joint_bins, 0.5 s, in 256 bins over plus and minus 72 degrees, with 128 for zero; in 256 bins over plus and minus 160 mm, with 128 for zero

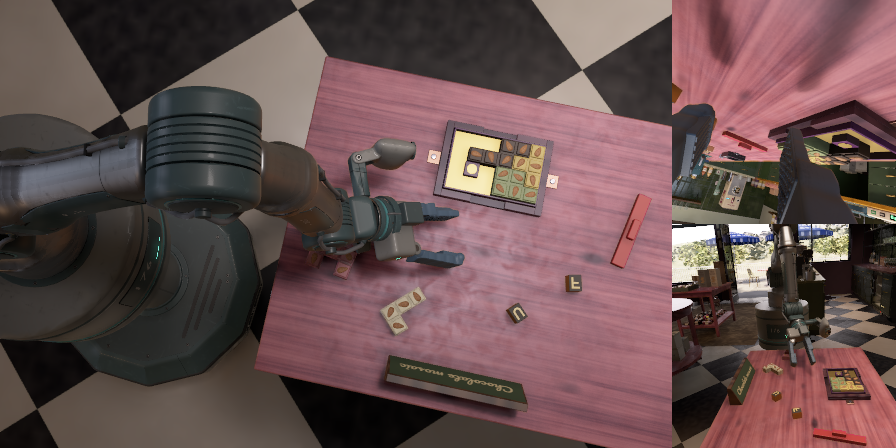R joints -17 46 124 -10 -41 1, 618 204 62, 71 33 -62, -43 90 -1, 58. Torso joints 249. Base. Camera 513 -49 1272, -5 16 -99, 96 28 -1

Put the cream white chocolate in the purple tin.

161 127 134 66 119 135 163 128 128 128 128
